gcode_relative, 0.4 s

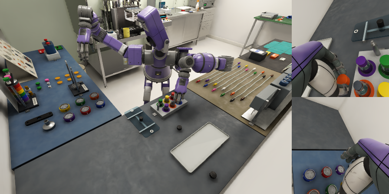R 402 -418 307, 0 0 -100, 100 0 0, 96, tips 15 -12 123, 21 106 124, 4 106 125, -13 107 122. L 520 106 94, 1 1 -100, -98 20 -1, 17, tips 16 -31 124, 24 -64 125, 6 -63 125, -10 -42 56. Base. Camera 1198 -40 672, -77 -4 -64, -7 100 1

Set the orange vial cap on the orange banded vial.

T2 G91 G1 X-11.0 Y-13.3 Z-5.8 A0.0 B0.1 C0.4 S2.3
